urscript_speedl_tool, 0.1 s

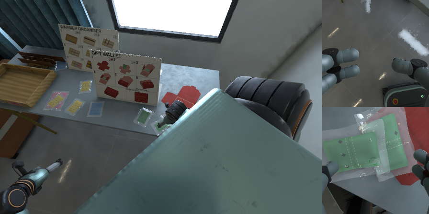R 50 728 321, -6 98 21, 92 -3 40, 103, tips 0 -60 146, 12 60 147, -12 60 147. L -468 614 69, -29 82 50, 86 0 51, 40, tips 0 29 130, 12 -28 131, -12 -28 131. Base. Camera 1548, 0 86 50, 100 0 0

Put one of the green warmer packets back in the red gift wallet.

speedl(in_tool([0.014, 0.010, 0.004, 0.07, -0.40, -0.34]), a=5) # right
rq_move(74) # right
set_thumb([0.000, 0.015, -0.005]) # right
set_index([0.000, -0.047, -0.001]) # right
set_middle([0.000, -0.037, -0.004]) # right
speedl(in_tool([0.002, 0.003, 0.002, 0.00, 0.00, 0.00]), a=5) # left
rq_move(174) # left
set_thumb([0.000, 0.000, 0.000]) # left
set_index([0.000, 0.000, 0.000]) # left
set_middle([0.000, 0.000, 0.000]) # left
set_base([0.000, 0.000, 0.00])
